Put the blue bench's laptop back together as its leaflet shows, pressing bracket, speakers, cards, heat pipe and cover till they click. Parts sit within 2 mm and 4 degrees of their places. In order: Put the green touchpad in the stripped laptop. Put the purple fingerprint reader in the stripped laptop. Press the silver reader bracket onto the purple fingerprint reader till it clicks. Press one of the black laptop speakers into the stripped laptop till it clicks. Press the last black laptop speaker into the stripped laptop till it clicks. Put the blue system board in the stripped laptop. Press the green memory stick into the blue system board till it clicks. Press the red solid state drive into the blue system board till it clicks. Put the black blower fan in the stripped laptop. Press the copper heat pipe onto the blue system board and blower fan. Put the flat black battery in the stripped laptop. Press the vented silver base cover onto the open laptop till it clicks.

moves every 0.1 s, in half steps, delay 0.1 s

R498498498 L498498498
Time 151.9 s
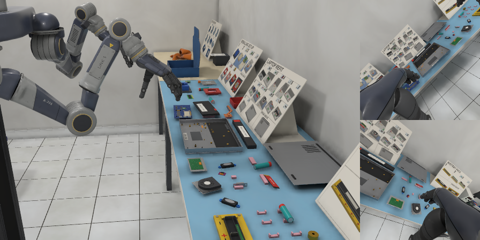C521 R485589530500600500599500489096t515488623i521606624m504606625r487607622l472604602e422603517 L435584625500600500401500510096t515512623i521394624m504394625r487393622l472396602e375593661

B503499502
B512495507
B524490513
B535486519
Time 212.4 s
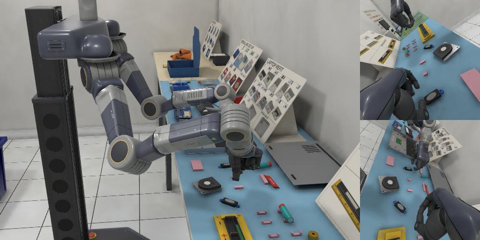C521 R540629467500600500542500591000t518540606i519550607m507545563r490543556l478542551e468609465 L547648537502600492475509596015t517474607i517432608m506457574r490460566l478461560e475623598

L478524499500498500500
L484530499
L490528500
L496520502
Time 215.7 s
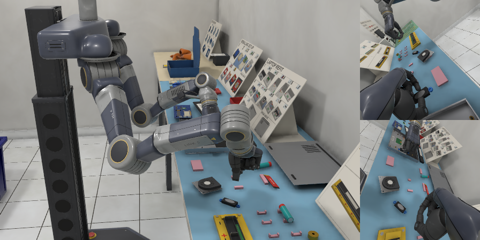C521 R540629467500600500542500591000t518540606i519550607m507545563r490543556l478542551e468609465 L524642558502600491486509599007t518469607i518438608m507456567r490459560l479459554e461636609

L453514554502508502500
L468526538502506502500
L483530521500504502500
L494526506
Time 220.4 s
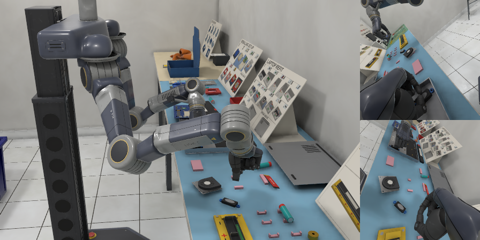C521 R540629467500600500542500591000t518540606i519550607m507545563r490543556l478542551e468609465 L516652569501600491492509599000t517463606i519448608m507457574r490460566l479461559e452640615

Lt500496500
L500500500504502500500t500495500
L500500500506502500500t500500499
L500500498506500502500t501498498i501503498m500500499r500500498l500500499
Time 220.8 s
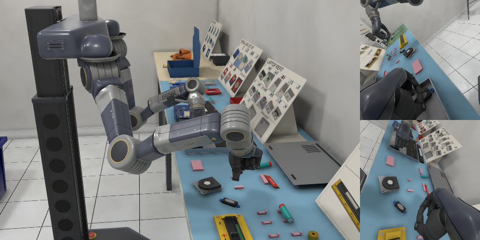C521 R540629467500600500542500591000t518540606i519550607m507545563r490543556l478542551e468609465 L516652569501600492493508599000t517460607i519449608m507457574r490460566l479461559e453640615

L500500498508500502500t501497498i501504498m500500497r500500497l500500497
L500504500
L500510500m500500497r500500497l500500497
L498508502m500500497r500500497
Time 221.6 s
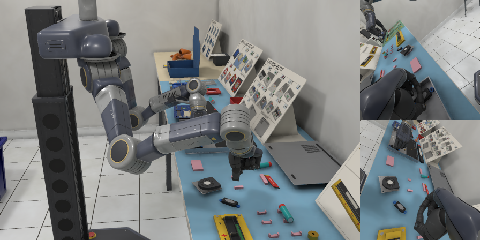C521 R540629467500600500542500591000t518540606i519550607m507545563r490543556l478542551e468609465 L516651569500600497493503600000t518460606i520450608m507457568r490459560l479460554e455639614

L498440502r500499499
L498446502
L498460502
L498480502
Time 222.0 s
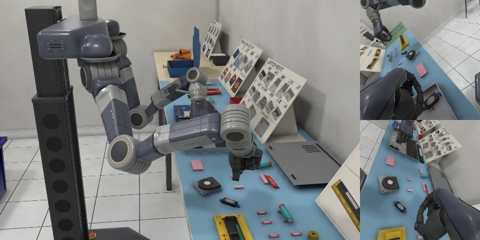C521 R540629467500600500542500591000t518540606i519550607m507545563r490543556l478542551e468609465 L516640568501600497493503600000t518460606i520450608m507456566r490459559l478460554e460636611

hold
hold
L498504502500496500500
L498512504498492498500t500501499i499499499m500501502r500500501l500500501
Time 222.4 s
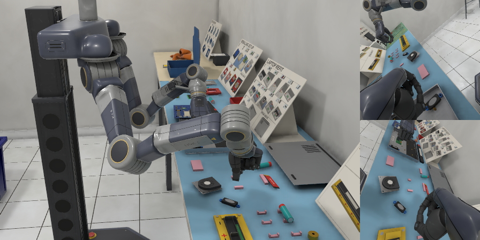C521 R540629467500600500542500591000t518540606i519550607m507545563r490543556l478542551e468609465 L516639569500600497493503600000t518460606i520450608m507456566r490458559l478460554e461636611

L496522506496488498500t500507500i498491500m500501505r500500502l500500503
L496528506494486498500t500511501i498486500m500500506r500503504l500501504
L496532508494484498500t500510502i498487501m500500506r500503504l500501502
L496532508494484498500m500500502r500501503l500500502
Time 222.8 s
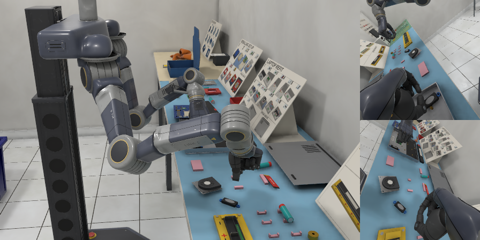C521 R540629467500600500542500591000t518540606i519550607m507545563r490543556l478542551e468609465 L516643569502600495485506599002t517466606i518442607m507457571r490459561l478460556e455639614

L496534504496488500500t500502499m499500502l501500502
L496534502498494500500r500499501
L498528502m500500501r500499501
L498518502r500499501
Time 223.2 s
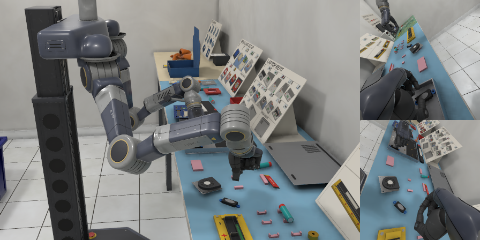C521 R540629467500600500542500591000t518540606i519550607m507545563r490543556l478542551e468609465 L516651570502600492476508597012t517472606i517434608m506456574r490460565l479460559e448642617

L498508502
L498502502r500500501
Lt500496500i501504500
Lt500495500i501505500
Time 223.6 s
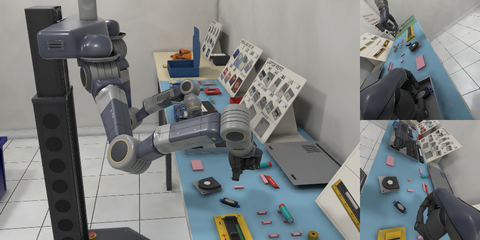C521 R540629467500600500542500591000t518540606i519550607m507545563r490543556l478542551e468609465 L516653570503600491476509597012t517472606i517434608m506457574r490460566l479460559e447642617

Li501505500
Lt500500501i500505500
Lt500502500i500505500
Lt500502499i500501499
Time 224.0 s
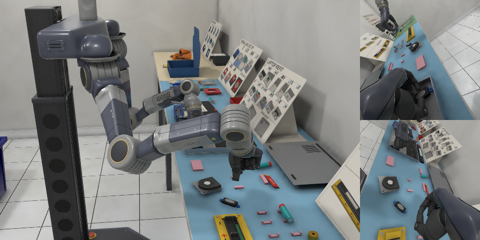C521 R540629467500600500542500591000t518540606i519550607m507545563r490543556l478542551e468609465 L516653570503600491476509597006t517469607i518439608m506457574r490460566l479461559e447642617

Lt500498498i500502498m500500499r500500499
Lm500500497r500500497l500500497
Lt500497499i500502499
Li500502500m500500497r500500497
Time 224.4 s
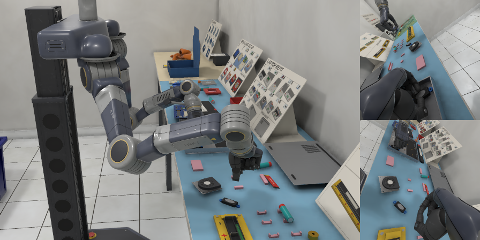C521 R540629467500600500542500591000t518540606i519550607m507545563r490543556l478542551e468609465 L516654570503600491476509597004t517468605i518441606m507456572r490460564l479460557e447642617

Lt500498500m500500497r500500497l500500498
Lm500500497l500499498
Lm500500497r500499498
Li500501500l500499499
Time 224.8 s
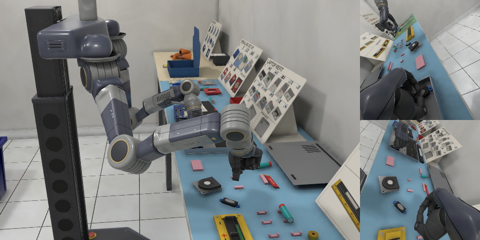C521 R540629467500600500542500591000t518540606i519550607m507545563r490543556l478542551e468609465 L516654570502600492476509597002t517467606i519443606m507456569r490460561l478460555e447642617

L498492500t501500500i500499501m500500501r500500501l501500500
L498482500t500502500i499495501r500500502l500500502
L498468500t500504501i499493501m500500502r500502503l501502504
L498460502i499494501m500500502r500501503e519492483
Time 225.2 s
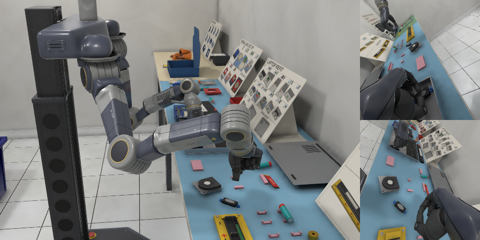C521 R540629467500600500542500591000t518540606i519550607m507545563r490543556l478542551e468609465 L516652570502600492476509597003t518467606i518441607m507456569r490460561l479460555e448642617

L498464502m500500505l500501503
L498472502r500500502
L498486502r500499501
Lr500499501
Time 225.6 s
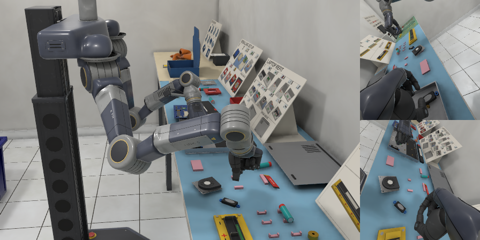C521 R540629467500600500542500591000t518540606i519550607m507545563r490543556l478542551e468609465 L516644570503600492476509597009t518470607i517435608m507457573r491461565l479461559e451640614

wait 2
Lt500501501i500499502m499500501
Lt500507509i499491511m499500509
Lt501521517i499477517m498487534
Lt500533515i502466513m498458547
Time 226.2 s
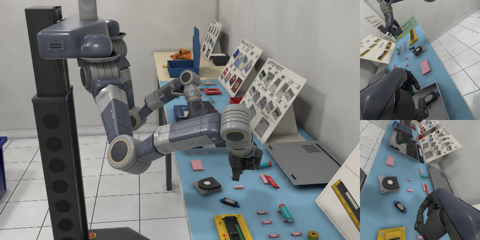C521 R540629467500600500542500591000t518540606i519550607m507545563r490543556l478542551e468609465 L516644570502600492476509597017t518475613i517429616m506457580r491460566l479461559e452640614

Lt499528508i506471504m499445539
Lt498521500i506487500m501456516
Lt498510499i505495499m502474502
Lm502488499
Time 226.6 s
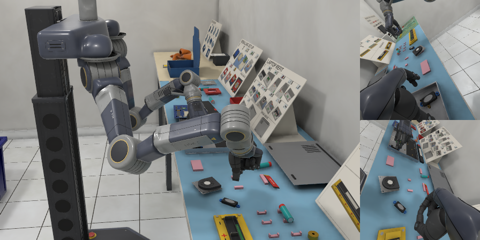C521 R540629467500600500542500591000t518540606i519550607m507545563r490543556l478542551e468609465 L516644570502600492476509597095t517509624i522397625m505402626r491460566l479461559e452640614

hold
L496498500t499490502i500509501m500511500
L494498500502498500500t499485502i500512501m500512500
L494500500504498502500i500511500m500511500
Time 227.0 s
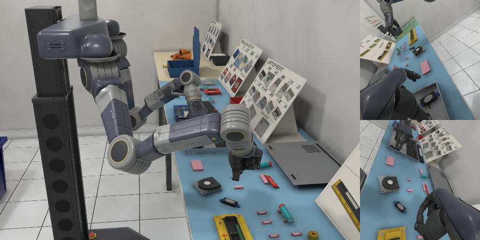C521 R540629467500600500542500591000t518540606i519550607m507545563r490543556l478542551e468609465 L516644570502600492476509597096t515510623i524398625m506397626r491460566l479461559e452640614

L492500500504498502500i500509499m500512500
L494498502504498500500i500510500m500512500
L496498502i500511500m500512500
Lt500499498i500512500m500512500
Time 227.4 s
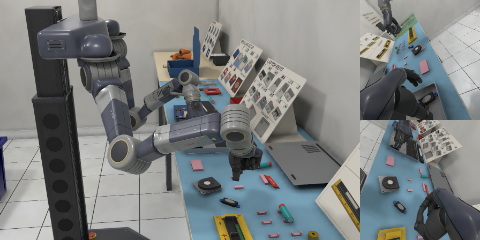C521 R540629467500600500542500591000t518540606i519550607m507545563r490543556l478542551e468609465 L514644570502600495474505596065t515496626i524415626m506416626r491460566l479461559e451640614

Lt500494499i500512500m500512500
Lt500491500i500512500m500511500
Lt500490500i500505500m500506500
Lt500489500i500504500m500504500
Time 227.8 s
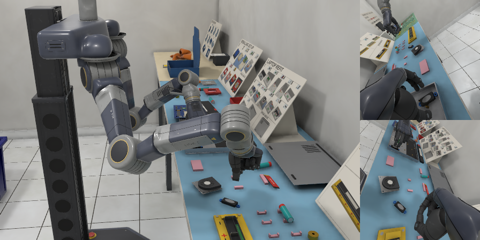C521 R540629467500600500542500591000t518540606i519550607m507545563r490543556l478542551e468609465 L514644570502600495474505596044t515489625i524430626m506430626r491460566l479461559e451640614

Lt500489500
Lt500496500
Lt501492499i500505499m500504499l500500499
L498504502t500497500i500501500m500500499l501500500
